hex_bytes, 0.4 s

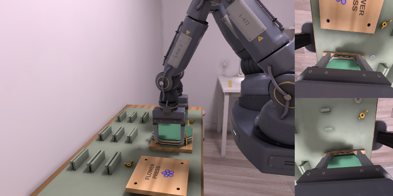R 108 367 867, 0 100 -1, 97 0 -25, 84. L 65 366 693, 1 100 0, -97 1 24, 84. Base. Camera 1252, -1 28 96, 100 5 0

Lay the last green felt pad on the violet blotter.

7EE8049158008008003D77E87FD9128008008003D7800800800
